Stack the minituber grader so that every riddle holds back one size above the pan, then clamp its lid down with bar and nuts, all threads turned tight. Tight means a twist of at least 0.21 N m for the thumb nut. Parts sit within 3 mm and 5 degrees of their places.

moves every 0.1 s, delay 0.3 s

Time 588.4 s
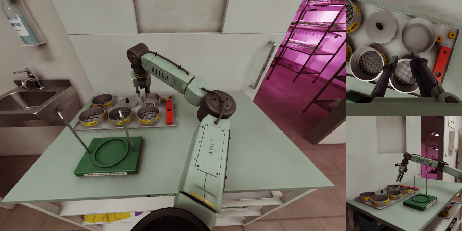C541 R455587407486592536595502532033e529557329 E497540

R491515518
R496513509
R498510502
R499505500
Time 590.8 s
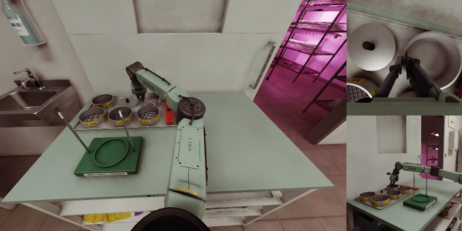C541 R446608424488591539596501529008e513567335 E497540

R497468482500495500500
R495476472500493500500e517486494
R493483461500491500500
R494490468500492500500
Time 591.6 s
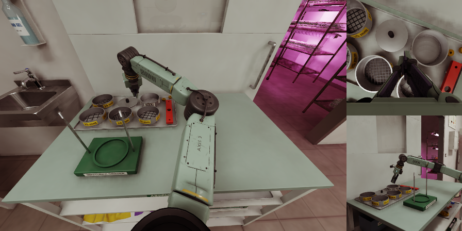C541 R443589409483591538591500541000e521558332 E497540

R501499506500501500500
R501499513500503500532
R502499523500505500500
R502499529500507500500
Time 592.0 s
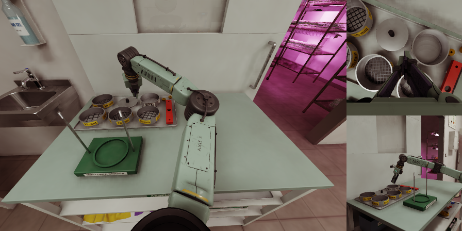C541 R443589409483591537591500541000e521558332 E497540

R502501529500507500500
R502503526500506499500
R502508518
R501511509501502500500
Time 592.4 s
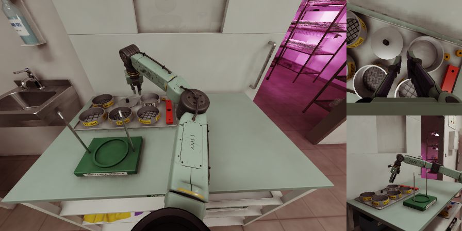C541 R444589419486591538594501534019e514558333 E497540

R501511504
R500508501
R500504500
hold
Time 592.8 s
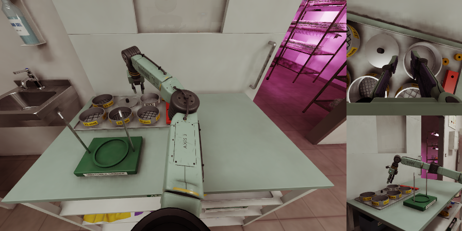C541 R444592426488592538596500529032e507559335 E497540

R500500500
hold
R499501500
R500504499e503498499
R500508498
R501513497
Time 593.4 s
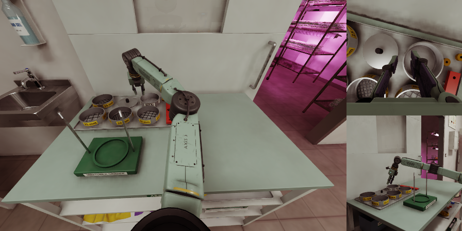C541 R444594426488591539596500529032e508561335 E497540

R501519496
R501520498
R499518499
R500515499
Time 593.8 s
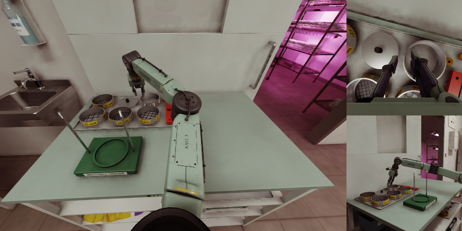C541 R444597425488591539596500529032e509561335 E497540

R500512499500499500468
R501509500
R500505500
R500502500
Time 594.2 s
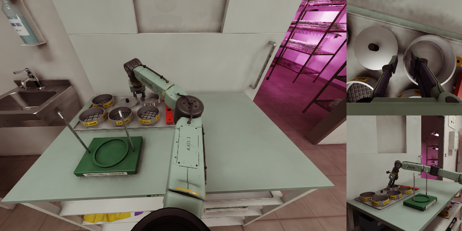C541 R444605424488591539596500529032e512566335 E497540

hold
hold
R499500500
hold
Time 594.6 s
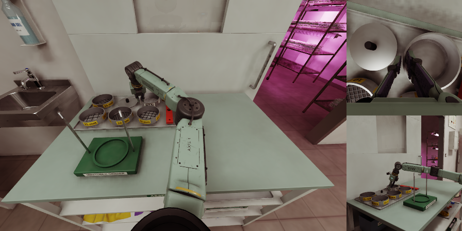C541 R445608424488591539596500530011e512567335 E497540

hold
R500493500
R500484500
R500471497e496483499
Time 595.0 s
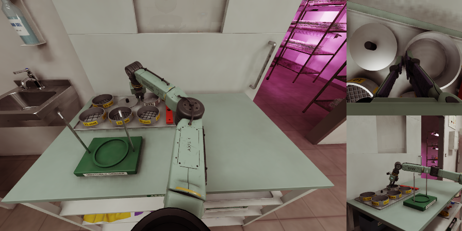C541 R444608424488591539596500530008e512567335 E497540

R499463492501498499500e500479497
R497465479501495499500e509482496
R494475466500492500500e520488494
R492482455500490500500e527492492
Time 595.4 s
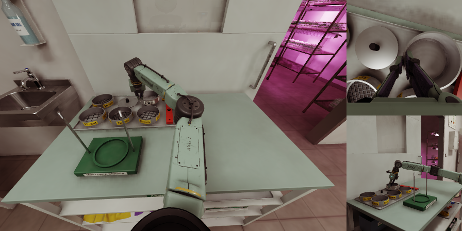C541 R444602424487591538595501530007e512564335 E497540

R491487449499488500500e527495492
R491490445499487500500e525497492
R491489445499488500500e522496492
R490489444499488499500e517496493
